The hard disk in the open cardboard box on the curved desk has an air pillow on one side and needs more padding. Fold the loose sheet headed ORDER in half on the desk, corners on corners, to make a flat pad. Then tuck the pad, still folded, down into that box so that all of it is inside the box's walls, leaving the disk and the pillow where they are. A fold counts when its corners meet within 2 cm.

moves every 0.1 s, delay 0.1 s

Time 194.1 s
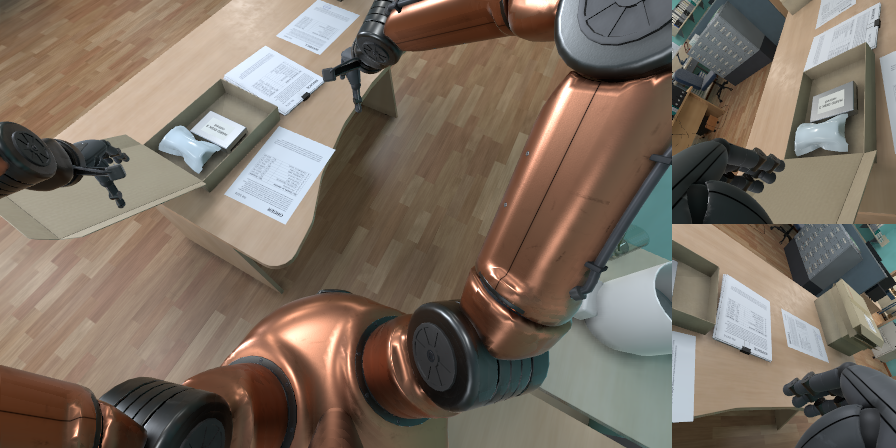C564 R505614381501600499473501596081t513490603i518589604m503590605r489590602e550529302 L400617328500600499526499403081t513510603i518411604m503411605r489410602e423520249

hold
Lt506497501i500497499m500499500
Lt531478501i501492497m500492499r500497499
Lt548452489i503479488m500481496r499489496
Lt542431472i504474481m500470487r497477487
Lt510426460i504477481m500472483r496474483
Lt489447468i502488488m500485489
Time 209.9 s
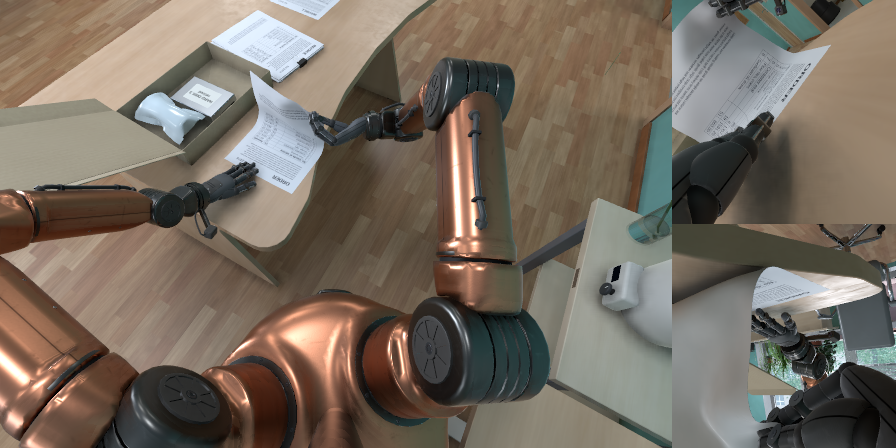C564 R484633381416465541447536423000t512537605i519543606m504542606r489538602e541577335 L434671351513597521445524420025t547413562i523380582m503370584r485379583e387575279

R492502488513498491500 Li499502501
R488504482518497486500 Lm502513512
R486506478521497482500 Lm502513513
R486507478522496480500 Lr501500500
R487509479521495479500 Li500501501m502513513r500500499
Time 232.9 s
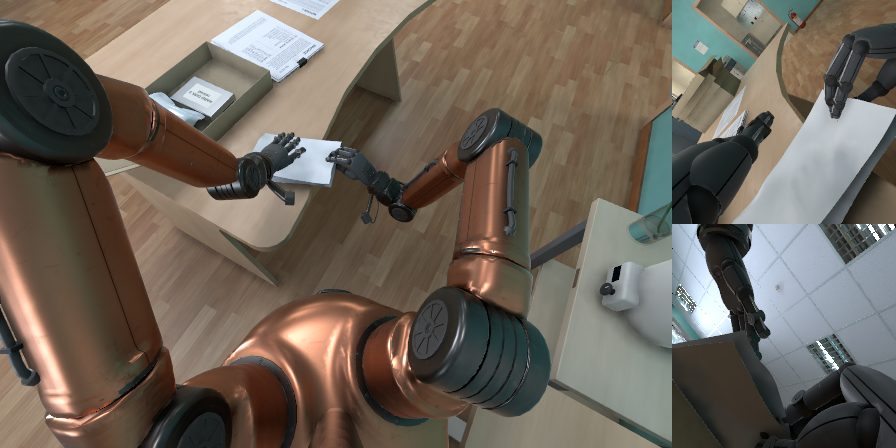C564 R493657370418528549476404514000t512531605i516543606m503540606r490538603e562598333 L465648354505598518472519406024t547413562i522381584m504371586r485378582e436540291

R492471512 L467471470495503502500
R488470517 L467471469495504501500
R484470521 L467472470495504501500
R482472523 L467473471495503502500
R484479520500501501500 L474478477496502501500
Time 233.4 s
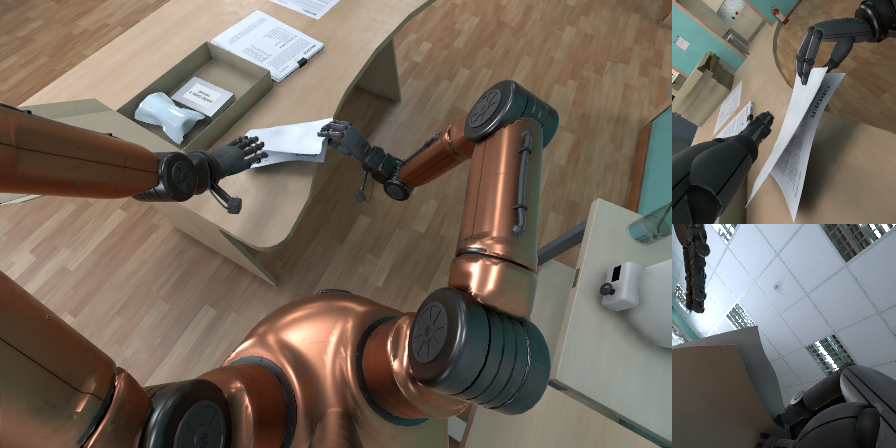C564 R489643377418528549476404515000t512531605i516543606m503541606r490538602e560586333 L450633339503599510468511406024t547413562i522381584m504371586r485378582e421527266

R487485515501502501500 L482484483497502501500
R488489513 L485487487498502501500
R488489513500502500500 L485487487498501501500
R484491513501503499500 L483486486498501501500
R480493515501505499500 L483485485497502501500
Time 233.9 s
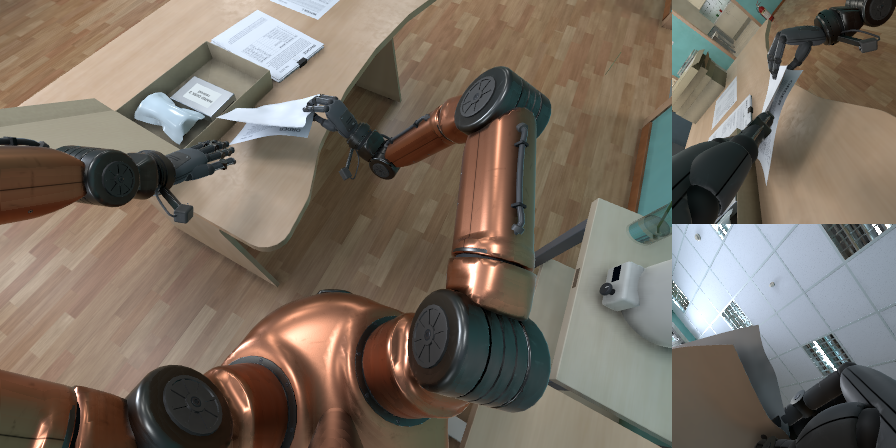C564 R480633387418527551477404515000t512531605i516543606m503541606r490538602e555582334 L437622327501600504464504407024t547413562i522381583m504371586r485378582e411526248

R477495516501505500500 L482484485497502501500e498497474
R474495517502507499500 L485486487498501500500e505495480
R466496521502509499500 L492492492i500498497
R458497525502511499500
R455499526503512499500
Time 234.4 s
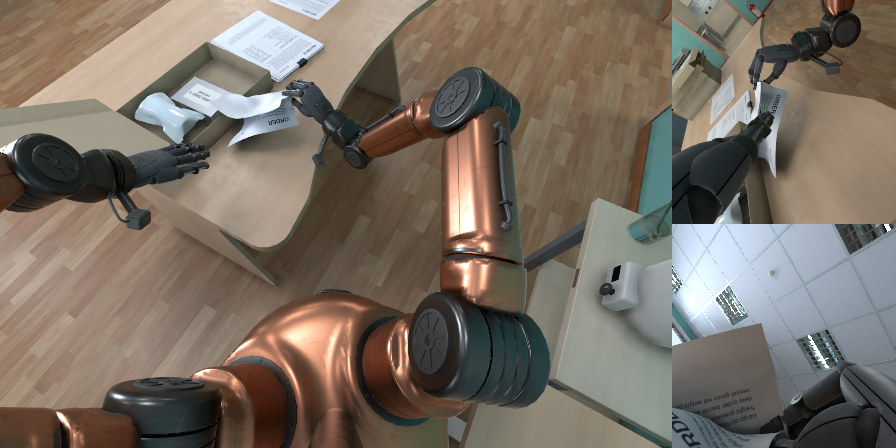C564 R466630397425527561477404514000t512531605i516543606m503541606r490539603e545585336 L429615320500600501462500408024t547413562i522381583m504371586r485378582e410525236

R455499526502512498500
R456502525501509497500 Li501498498
R459506524500507496500
R463510523498504495500
R467511521497502495500 Li500498498
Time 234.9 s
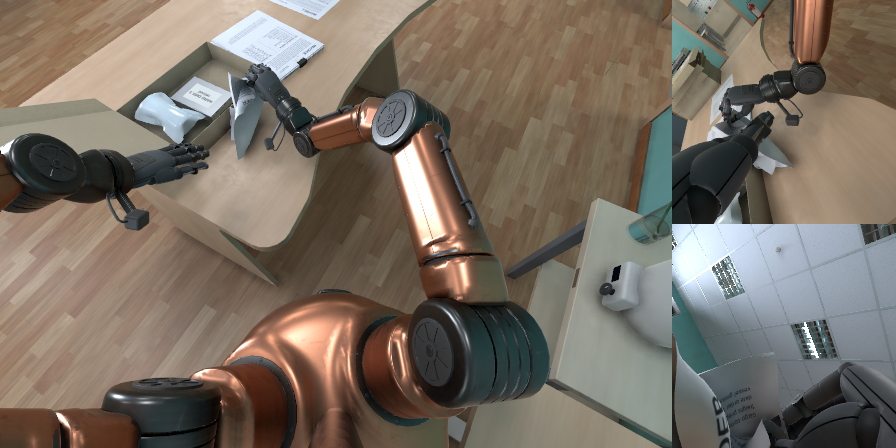C564 R443631412439528574475404516000t512531605i516544606m503541606r489540603e524595336 L429615320500600500462500408025t547413562i523380582m504371586r485378582e411525236

R472511518497501495500
R479509513497500496500
R489506506m501493497r501495498
R496503502
hold
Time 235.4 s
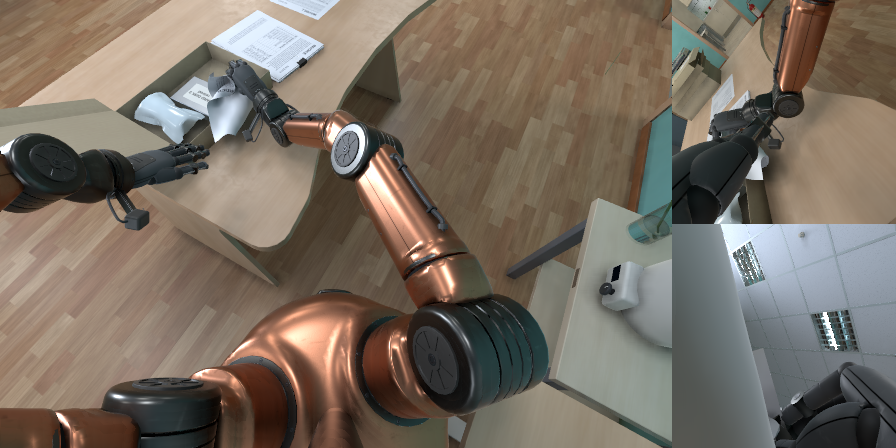C564 R430636420442536573468408520000t512531605i516544606m503541606r489541604e509605332 L429615320500600500462500408025t547413562i523379581m504371586r485378582e410525236

hold
R501489498498501496500
R502478495495501492500
R504470493493500489500
R504469492492499487500
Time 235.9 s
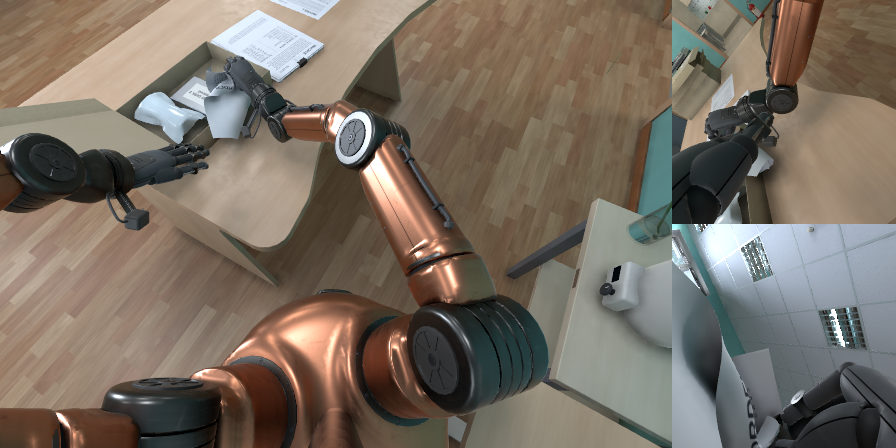C564 R430632419445542572463410524000t512531605i516544606m503541606r490538603e512597334 L429615320500600500462500408025t547413562i523379581m504371586r485378582e410525236

R505468491491499486500r500499499
R506470489490500486500
R506473488491500486500
R507475487491500486500
R508478487491500486500
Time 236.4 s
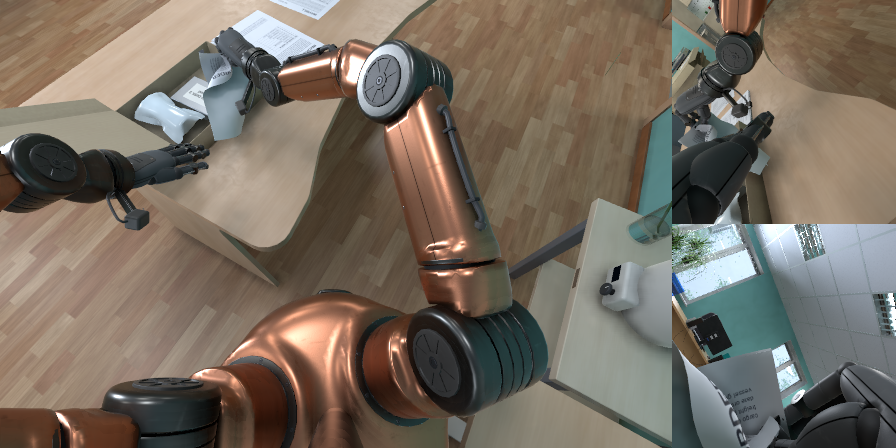C564 R434617414459566563442428537000t512531605i516544606m503541606r490537602e519568331 L429615320500600500462500408025t547413562i523379581m504371586r485378582e410525236

R508479486490500486500
R508480486490500486500
R508480486491500486500
R508480486491500486500
R508480486491500486500
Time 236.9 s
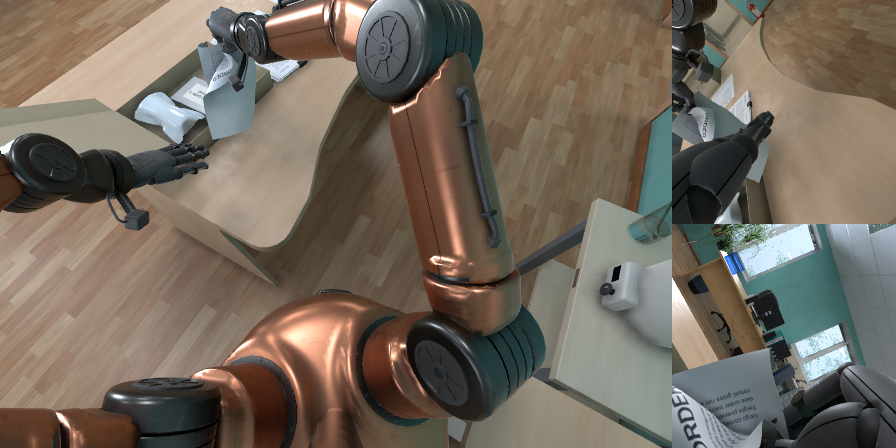C564 R439607406478584550426453547000t512531605i516544606m503541606r490537602e516549320 L429615320500600500462500408025t547413562i523379581m504371586r485378582e410525236

R508482487491500486500
R508484488492500487500
R505489493495500492500
hold
hold
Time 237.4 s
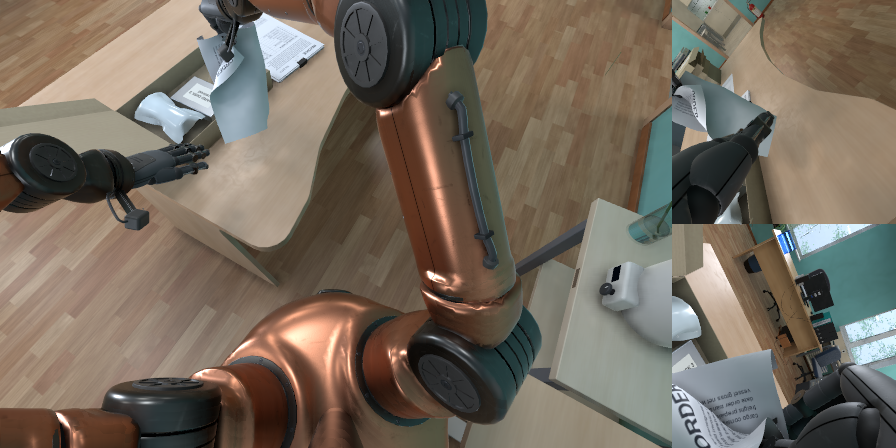C564 R444598399498593537418477552000t512531605i516544606m503541606r490537602e511541312 L429615320500600500462500408025t547413562i523379581m504371586r485378582e410525236

hold
hold
hold
hold
R505501495501490496500
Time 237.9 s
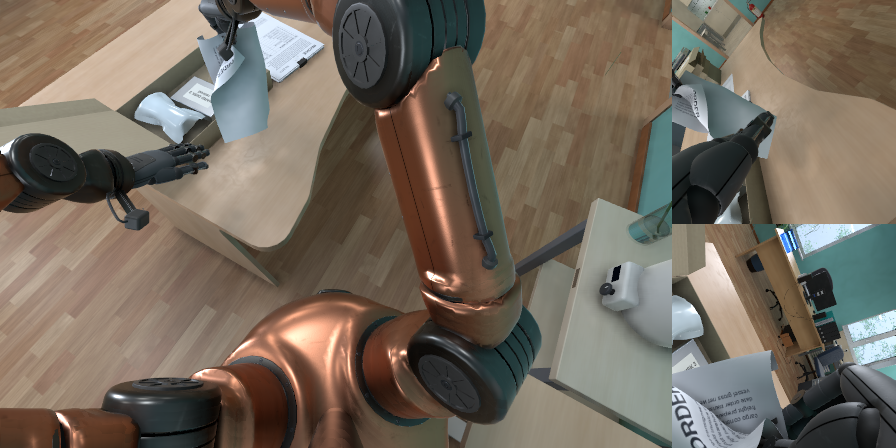C564 R444598399499593537418478552000t512531605i516544606m503541606r490537602e511541312 L429615320500600500462500408025t547413562i523379581m504371586r485378582e410525236

R509502491502479491500
R513501490503474489500
R513500489503472489500
R512500487502471489500
R512501488502471488500
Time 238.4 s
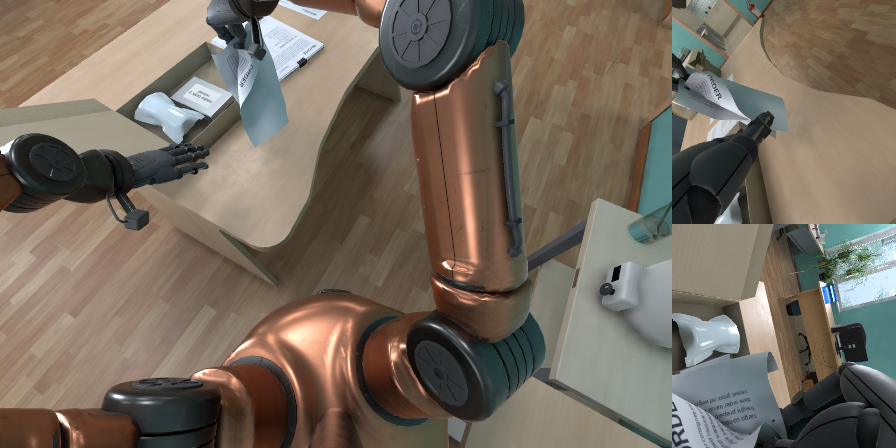C564 R448599395499592540402490519000t512531605i516544606m503541606r490537602e523543317 L429615320500600500462500408025t547413562i523379581m504371586r485378582e410525236

R512502488503472488500
R512502488503472488500
R512502488503472488500
R512502488502472489500
R513502489502471488500
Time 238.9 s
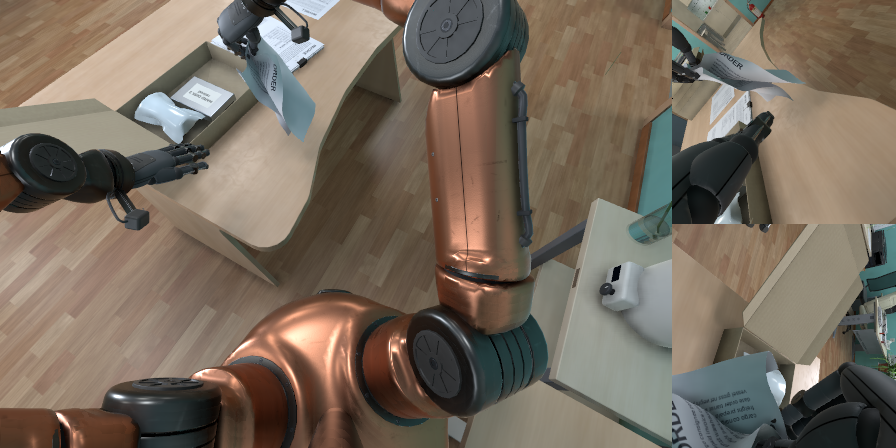C564 R454600388496590543407513466000t512531605i516544606m503541606r490537602e528548322 L429615320500600500462500408025t547413562i523379581m504371586r485378582e410525236

R512502488503471488500
R511502488503472488500
R512501488503472488500
R512501488502472488500
R512501488502472488500
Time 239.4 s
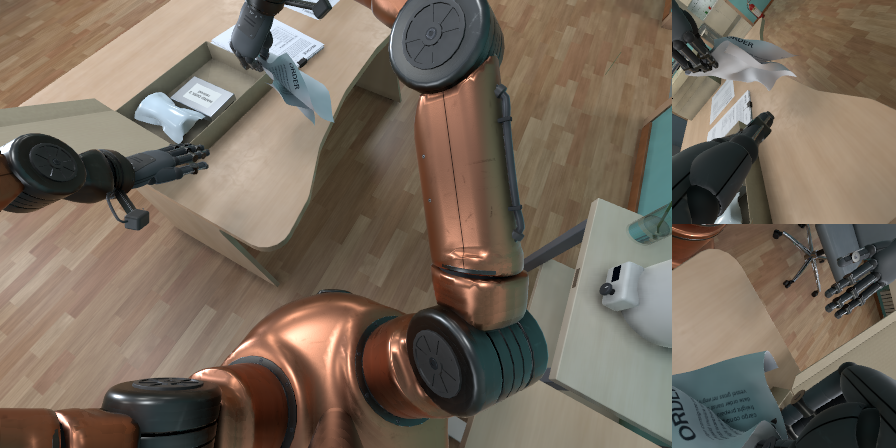C564 R461601382491589545443532425000t512531605i516544606m503541606r490537602e525552324 L429615320500600500462500408025t547413562i523379581m504371586r485378582e410525236

R512502489503473489500
R511502490503476490500
R506501494501486494500
R502500498
R500500500500500499500
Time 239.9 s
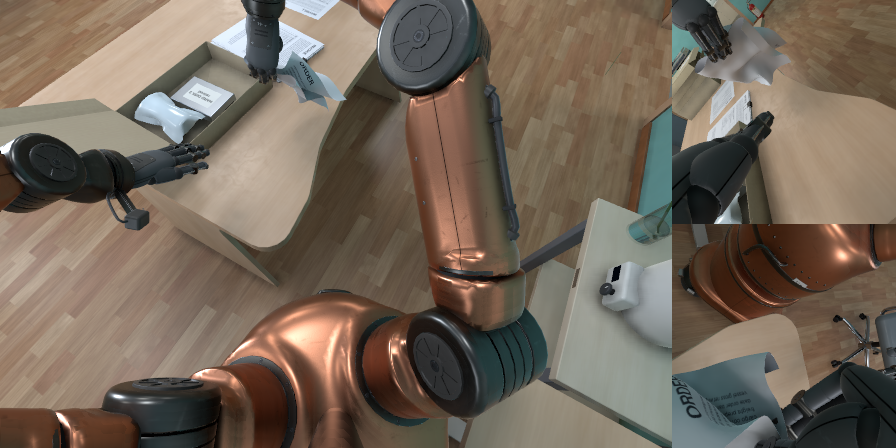C564 R466601377488589544486542410000t512531605i516544606m503541606r490537602e522552324 L429615320500600500462500408025t547413562i523379581m504371586r485378582e410525236

hold
hold
hold
hold
hold
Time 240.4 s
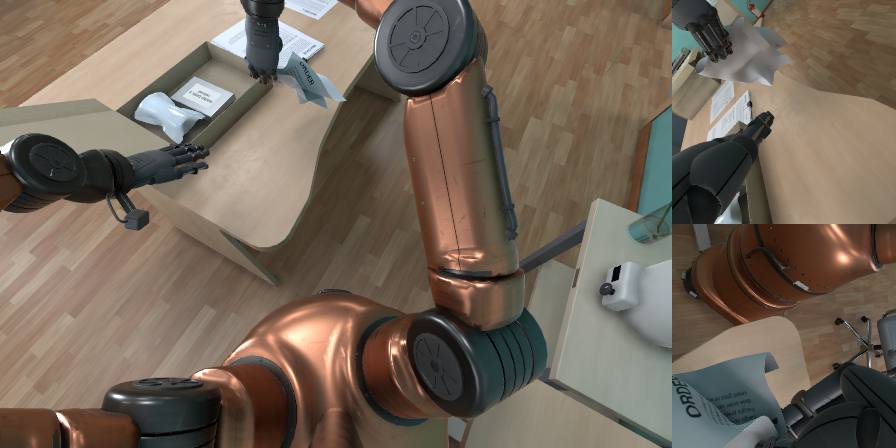C564 R467601377488589544487542410000t512531605i516544606m503541606r490537602e521552324 L429615320500600500462500408025t547413562i523379581m504371586r485378582e410525236

hold
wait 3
R499499500498509506500
R497499501496520512500
R497499502495525516500
R496499503495527517500
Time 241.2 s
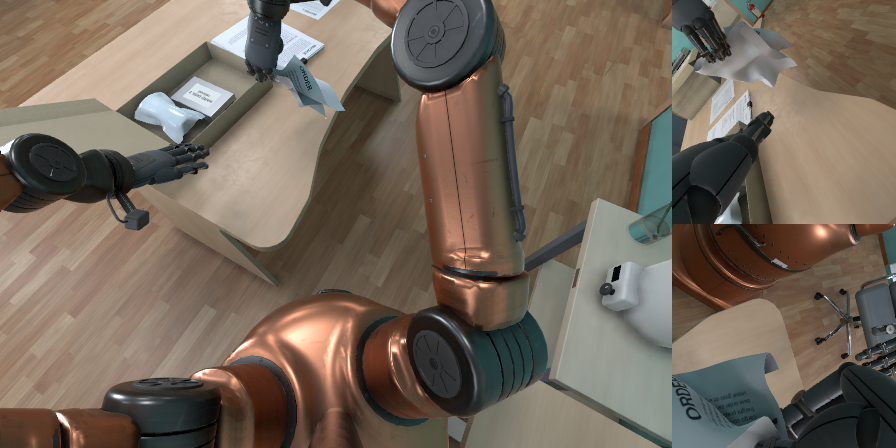C564 R465601377486589543465536414000t512531605i516544606m503541606r490537602e525551324 L429615320500600500462500408025t547413562i523379581m504371586r485378582e410525236

R496500502494528517500
R496500502494528517500
R496499502494527517500
R496499502495527517500
R496500502495528517500
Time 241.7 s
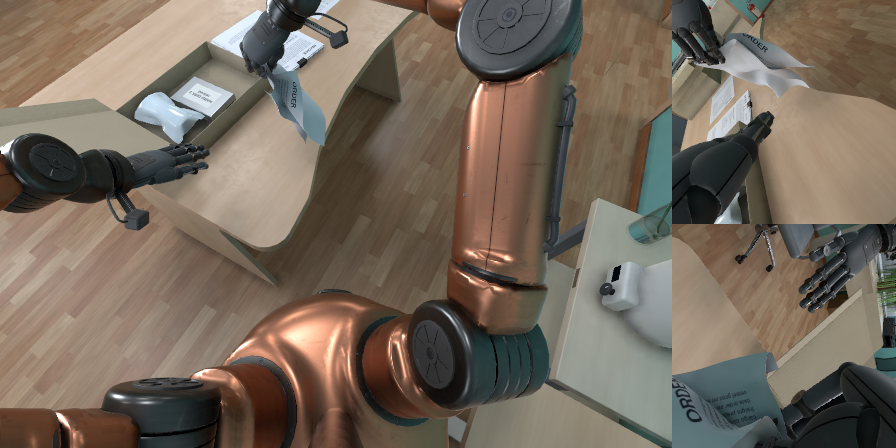C564 R463601379480589542418509443000t513531605i516543606m503541606r490537602e540546321 L429615320500600500462500408025t547413562i523379581m504371586r485378582e410525236

R496500502495528518500
R495499503495528518500
R495499503495527517500
R496500502494527517500
R496500502495527518500
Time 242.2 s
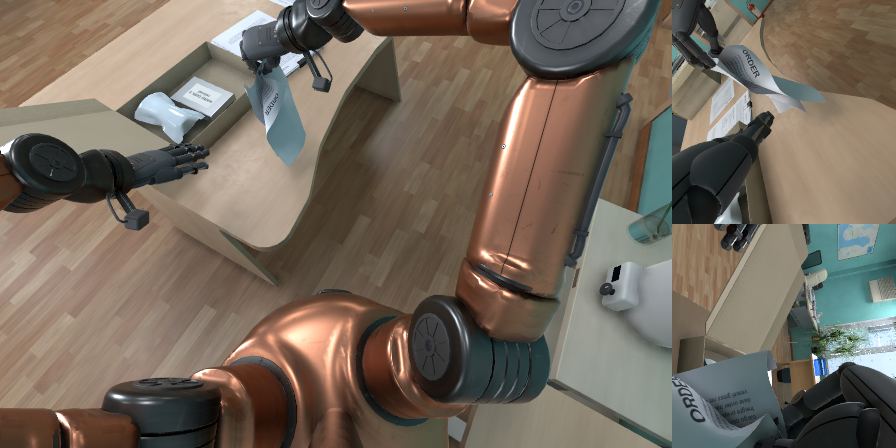C564 R460601380475586545403476493000t513531605i516543606m503541606r490537602e550542316 L429615320500600500462500408025t547413562i523379581m504371586r485378582e410525236

R496502502496527520500
R497503501497526521500
R498504501498524522500e522535519
R499506500500521524500
R502510499505516526500
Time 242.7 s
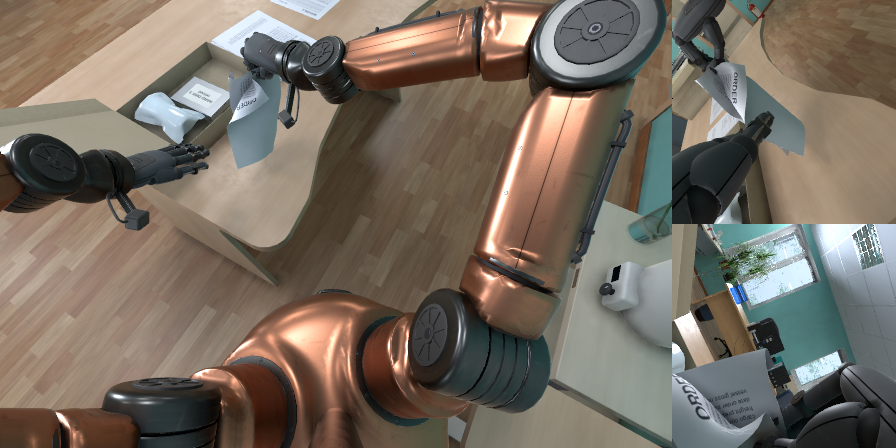C564 R458603381468580551423446535000t513531605i516543606m503540606r490537602e559551320 L429615320500600500462500408025t547413562i523379581m504371586r485378582e410525236

R504513497511510528500
R507517494515505529500
R509520492517501527500
R512524489514500520500
R514527487509500512500
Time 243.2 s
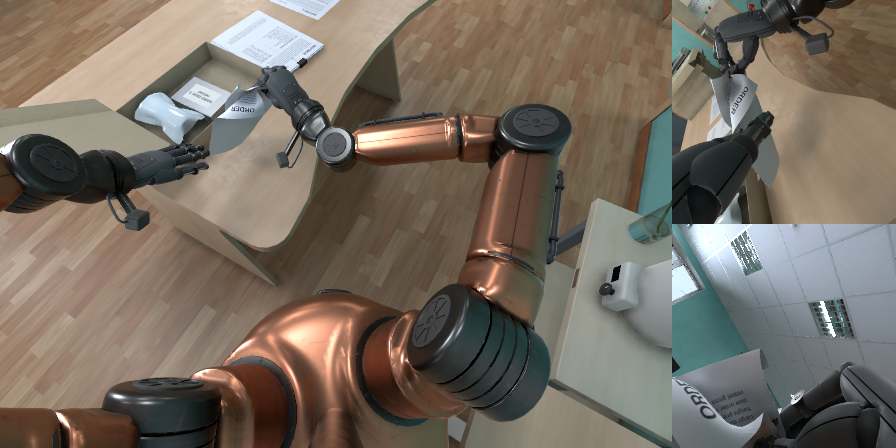C564 R461610378443542570470409530000t514531605i516543605m503540606r490537602e570595329 L429616320500600500462500408025t547413562i523379581m504371586r485378582e410525236

R514527486506499507500e511543486
R515527486504499505500
R515526487503500503500
R513524489502500502500
R512523490
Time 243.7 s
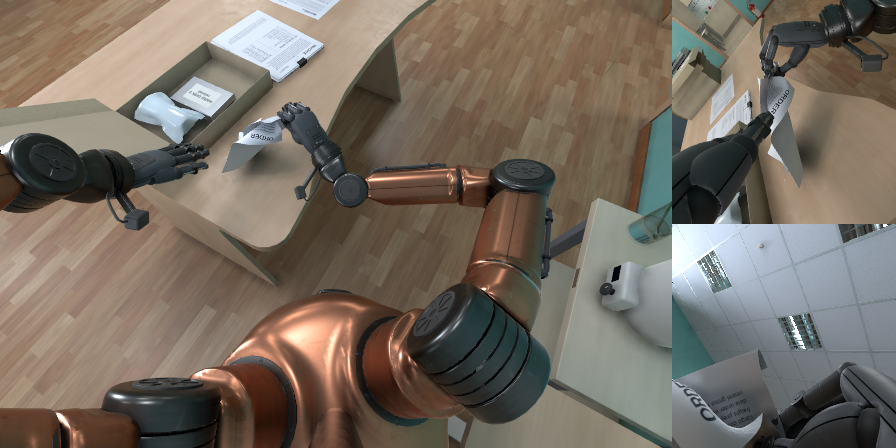C564 R469624371438528574481404522000t514531605i516543605m503540606r490537602e577617322 L429615320500600500462500408025t547413562i523379581m504371586r485378582e410525236

R512523490
R511523491
R511522491
R511522491
R511522491
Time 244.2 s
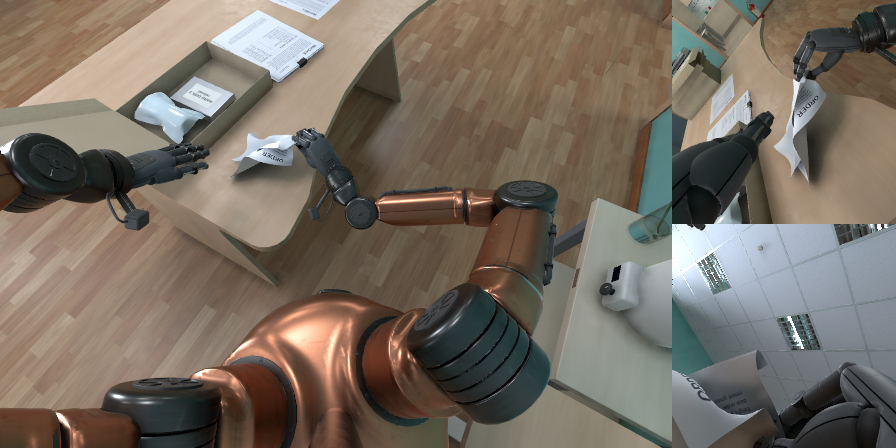C564 R475636366438528573482404521000t514531605i516543605m503540606r490537602e581624316 L429615320500600500462500408025t547413562i523379581m504371586r485378582e410525236

R511521492e506512488
R510519493
R506512495
hold
hold
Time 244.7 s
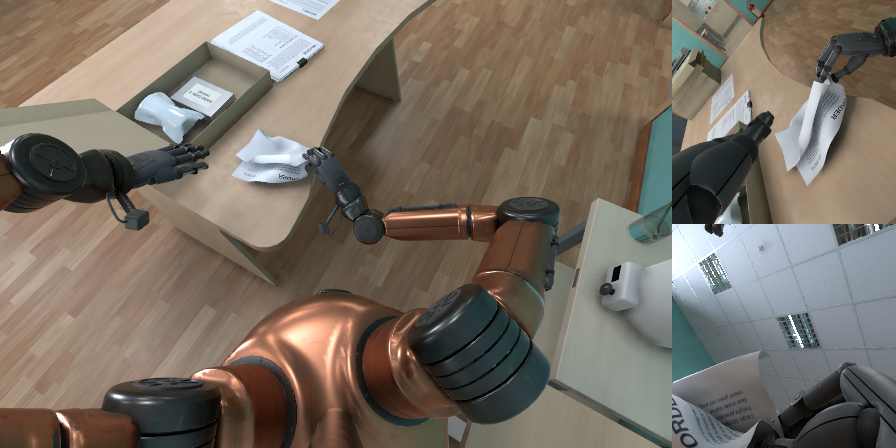C564 R480645362438528573482404521000t514531605i516543605m503540606r490537602e584629311 L429615320500600500462500408025t547413562i523379581m504371586r485378582e410525236

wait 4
Rt500513496i501493498m500498498r500503500
Rt499501499i502504501m499508500r499510501
Rt499488499i501517500m500519500r499523502
Rt499483499i500520500m500521501r500524501
Rt499484500i500518499m501514499
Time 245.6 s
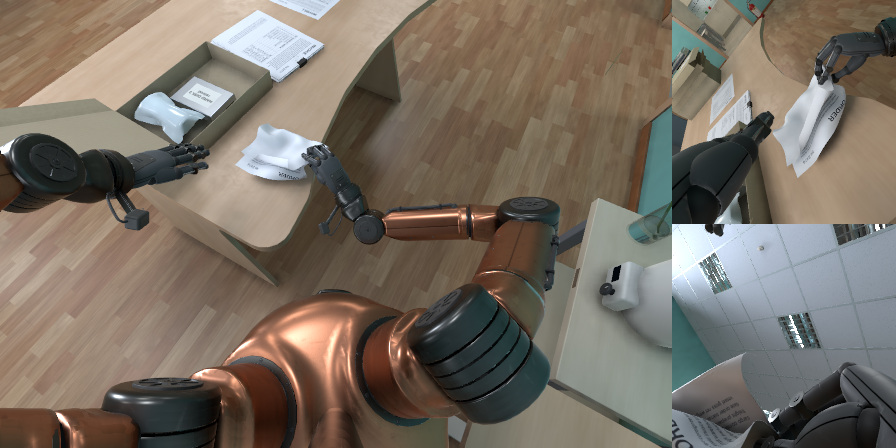C564 R480645362438528573482404521001t514531605i518544606m503544606r489543602e584629311 L429615320500600500462500408025t547413562i523379581m504371586r485378582e410525236

Ri500510499m500509499r501509499
Rm500504499
Rt500499500
hold
hold
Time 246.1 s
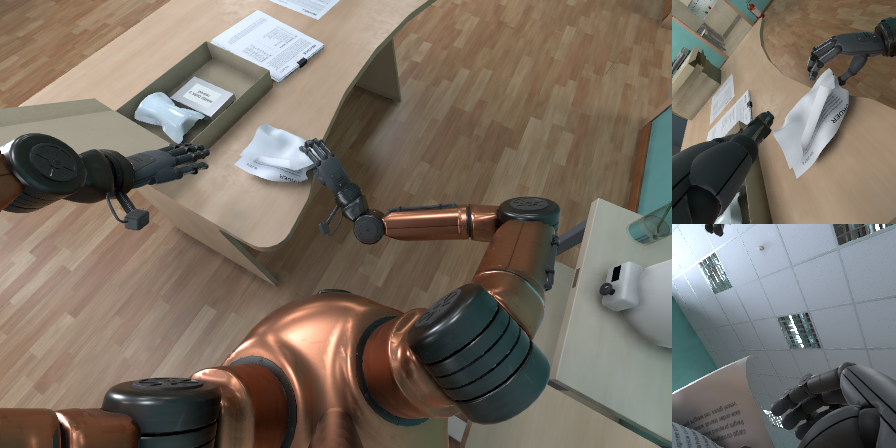C564 R480645362438528573482404521038t512514605i518565605m503564605r490565602e584629311 L429615320500600500462500408025t547413562i523379581m504371586r485378582e410525236

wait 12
L504514502502503499500
L509530504503505498500
L512539506504507497500
L513541506505507497500
L513542506506507497500
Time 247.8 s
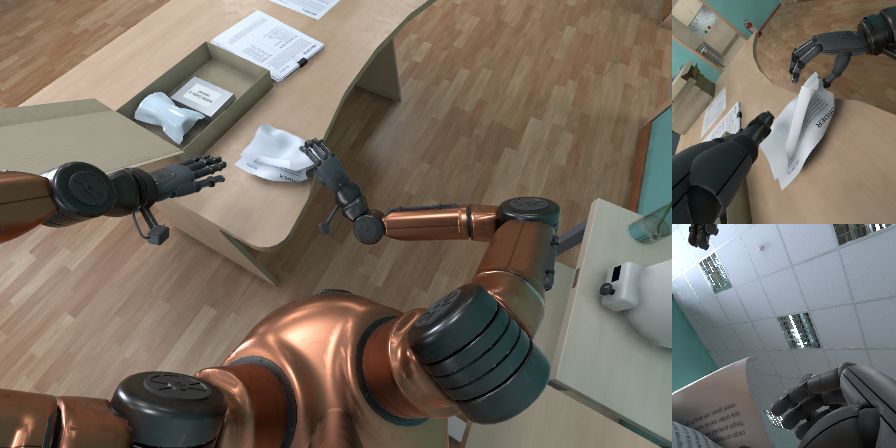C564 R480645362438528573482404521038t512514605i518565605m503564605r490565602e584629311 L433629322504600505454506411025t547413562i523379581m504371586r485378582e402531243

L513541507506507498500
L513542507505507498500
L513542507505506497500
L511539506505506497500
L510533505504506498500
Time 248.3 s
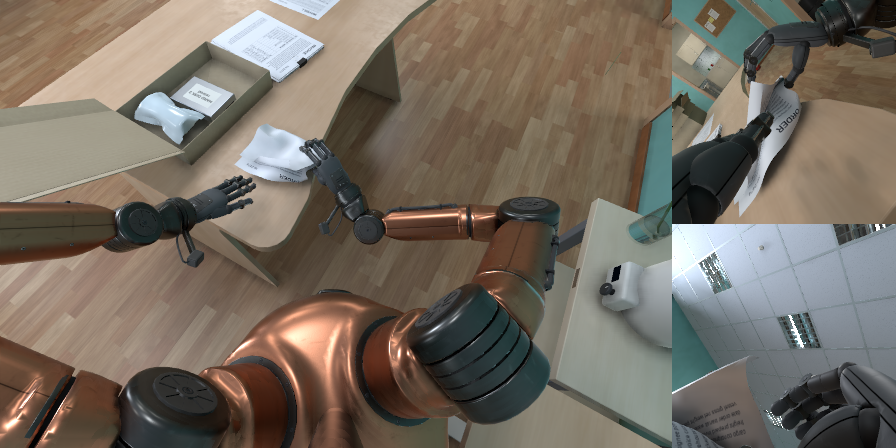C564 R480645362438528573482404521038t512514605i518565605m503564605r490565602e584629311 L439650326509599513445516418025t547413562i523379581m504371586r485378582e390550261

L506519503503503499500
L503506501
hold
hold
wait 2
Rt500506500i500495500m500495500r500495500
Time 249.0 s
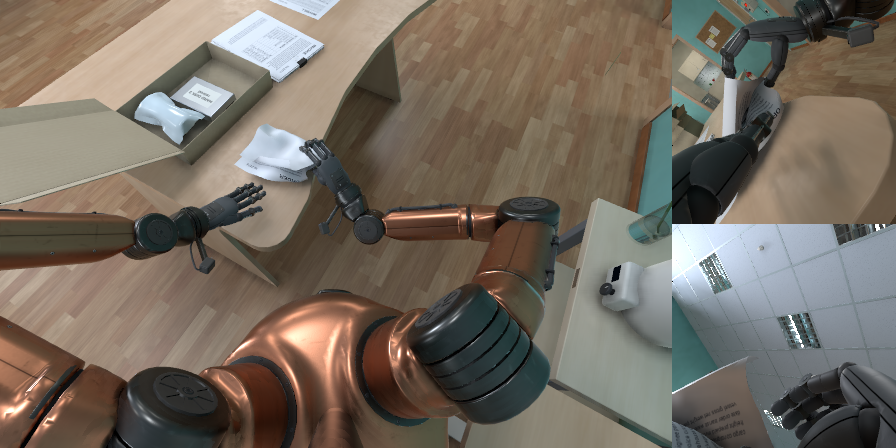C564 R480645362438528573482404521038t512514605i518565605m503564605r490565602e584629311 L443659328512598517441521422025t547413562i523379581m504371586r485378582e386560266

R500499500
R500498500t500506500i500495500m500495500r500495500
Rt500505500i500494500m500495500r500495500
R500498500t500505500i500494500m500495500r500495500
Rt500505500i500494500m500495500r500495500
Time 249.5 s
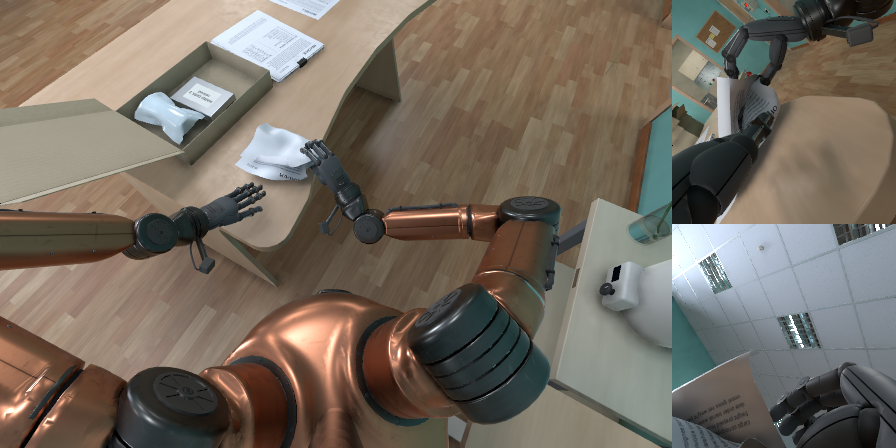C564 R480644362438528573482404521025t513521605i518559605m503558605r490559602e584629311 L443659328512598517441521422025t547413562i523379581m504371586r485378582e386560266

Rt500505500i500494500m500495500r500495500
R500498499t500505500i500494500m500495500r500495500
Rt500505500i500494500m500495500r500495500
R500498500t500505500i500494500m500495500r500495500
Rt500505500i500494500m500495500r500495500
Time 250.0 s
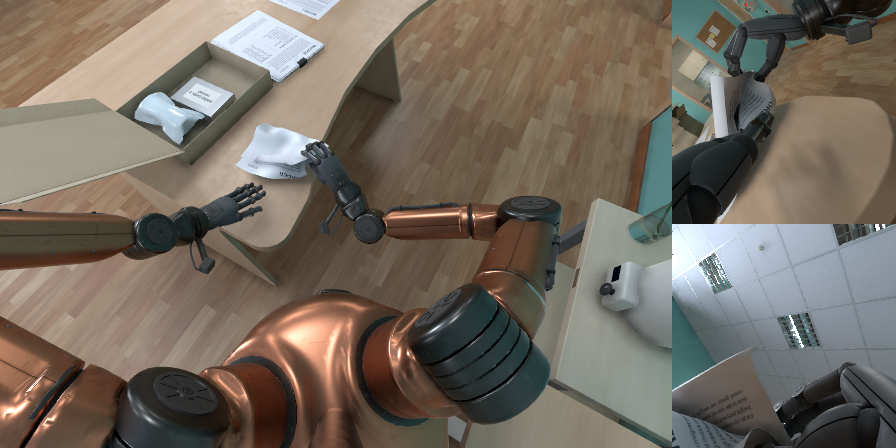C564 R480644362438528573482404521010t513528605i518549606m503551605r490551602e585628311 L443659328512598517441521422025t547413562i523379581m504371586r485378582e386560266

R500498500t500506500i500493499m500495500r500494500
Rt500506500i500493499m500495500r500494500
R502499500500499500500t500506500i500494498m500495500r500494500
R510500503500494501500t500508499m500494500r500494500
R518501506500488501500t500506498i499497499m500495499r500495499
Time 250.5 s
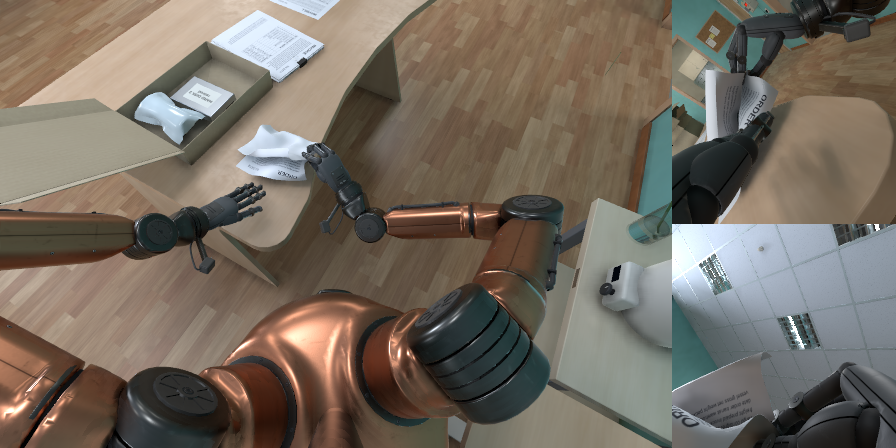C564 R481643362437528572482404521000t512531606i518542605m503544606r489543603e585628311 L443659328512598517441521422025t547413562i523379581m504371586r485378582e386560266

R523501508500485500500t501513497i499494498m500497498
R525502509500485499500t501519495i499491497m501495497
R525502509500485500500t502522493i499489496m501494497
R524502508500485500500
R521504508500485500500
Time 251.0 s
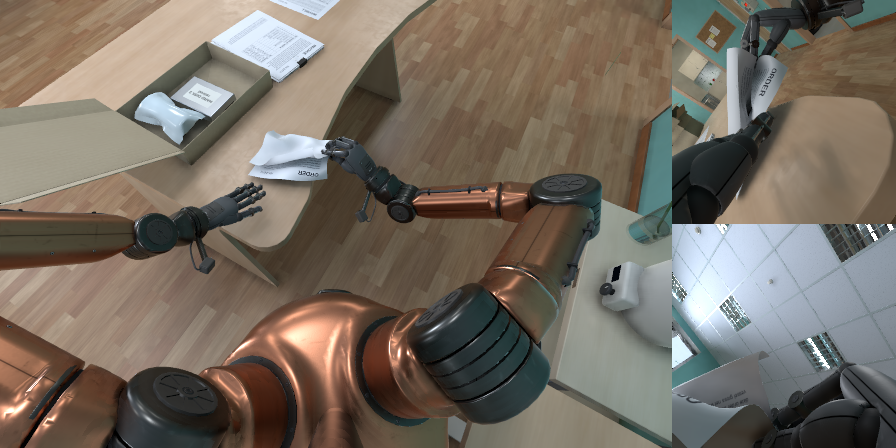C564 R493644366420527553477404515000t514531607i521542605m503543606r489540603e591613312 L443659328512598517441521422025t547413562i523379581m504371586r485378582e386560266

R518508507500487500500i495491496r501497499
R512514504499492500500
R506517502499496500500
R502519501i497490496
R500520500e495519499
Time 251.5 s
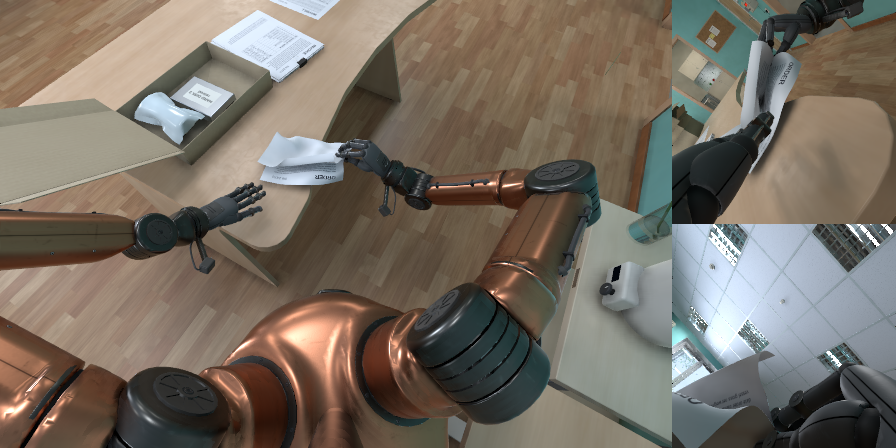C564 R500651369412528538475404512000t512531606i519543606m503542606r490538602e589609315 L443659328512598517441521422025t547413562i523379581m504371586r485378582e386560266

R500519500e496518498
R500517500e495514500
R499511500e496508501
Re499502500
hold
